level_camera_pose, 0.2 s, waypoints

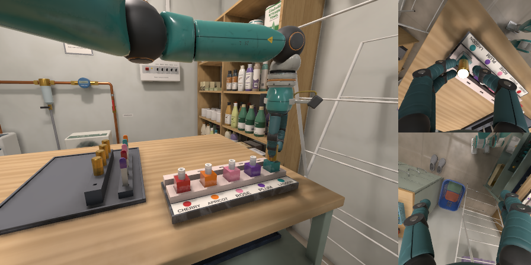R 347 -139 -130, 0 100 0, -70 0 71, 126, tips 0 -75 146, 12 74 147, -12 74 147. L 187 142 402, 0 100 1, -50 1 -87, 29, tips 0 24 145, 12 -23 147, -12 -23 147. Base. Head 45 14. Camera 238, 0 25 97, 100 0 0
R587465217500600500430500571126t500500500i500500500m500500500 L547535350500600501450501413029t500500500i500500500m500500500 B500500500 E500500

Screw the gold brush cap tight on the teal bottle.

L547535350501600501454501411029m500501501 E499500
